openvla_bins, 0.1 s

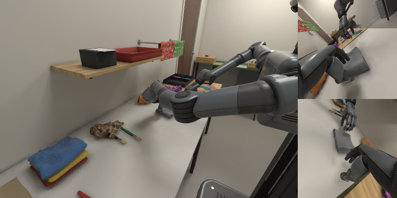R 333 -2 1072, -1 90 44, -99 6 -13, 45, tips 17 16 124, 26 77 125, 6 78 124, -15 78 121. L 105 71 941, 15 78 61, -58 57 -58, 48, tips 17 -15 124, 26 -79 124, 6 -79 125, -15 -79 121. Base. Camera 1317, 2 -90 -43

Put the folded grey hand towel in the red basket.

128 128 128 128 128 128 119 128 128 128 128 128 128 128 128 128 128 128 128 128 129 129 128 128 128 126 128 128 128 128 128 128 128 128 128 128 128 128 128 128 128
